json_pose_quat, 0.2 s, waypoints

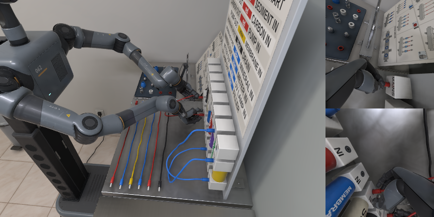R 748 91 79, 84 52 -14, -15 -2 -99, 30, tips 17 24 124, 26 70 125, 6 70 125, -15 70 122. L 738 240 83, 82 -27 -51, 17 -74 65, 0, tips 13 -46 123, 23 -46 123, 6 -55 126, -13 -47 121. Base. Camera 664 -667 791, -10 74 -67, 99 11 -3
{"right": {"position": [0.748, 0.091, 0.079], "rotation": [0.583, -0.648, 0.386, -0.304], "gripper": 0.030, "thumb": [0.017, 0.024, 0.124], "index": [0.026, 0.070, 0.125], "middle": [0.006, 0.070, 0.125], "ring": [-0.015, 0.070, 0.122]}, "left": {"position": [0.738, 0.240, 0.083], "rotation": [0.274, 0.836, 0.235, 0.412], "gripper": 0.000, "thumb": [0.013, -0.046, 0.123], "index": [0.023, -0.046, 0.123], "middle": [0.006, -0.055, 0.126], "ring": [-0.013, -0.047, 0.121]}, "base": [0.000, 0.000, 0.000]}

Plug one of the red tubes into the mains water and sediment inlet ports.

{"right": {"position": [0.748, 0.091, 0.080], "rotation": [0.584, -0.649, 0.385, -0.300], "thumb": [0.017, 0.023, 0.124], "index": [0.025, 0.070, 0.125], "ring": [-0.015, 0.070, 0.121]}, "left": {"position": [0.754, 0.238, 0.081], "rotation": [0.274, 0.836, 0.234, 0.414], "thumb": [0.021, -0.077, 0.107], "index": [0.023, -0.033, 0.116], "middle": [0.006, -0.039, 0.119], "ring": [-0.013, -0.048, 0.121]}}
